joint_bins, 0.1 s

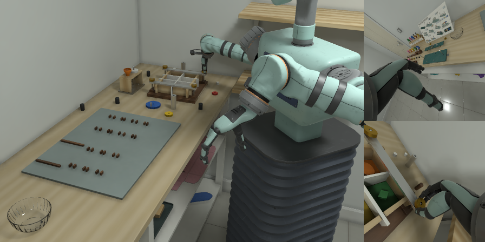R joints -42 38 62 90 57 -98 94, -56 -761 89, 1 2 -100, -49 -87 -2, 20, tips 11 22 104, 20 55 105, 5 54 105. L joints 72 88 -44 113 108 -93 73, 482 316 362, 0 0 -100, -100 0 0, 81, tips 13 10 103, 18 -89 104, 3 -90 105. Torso joints 293. Base. Camera 876 921 828, -38 -79 -48, -91 42 2

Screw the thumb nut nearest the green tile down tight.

145 133 132 115 130 91 169 16 128 127 128 128 128 128 128 128 128 128 128 128 128 128 128 128 255 128 128 128 128 128 128 128 128 128 128 128 128 128
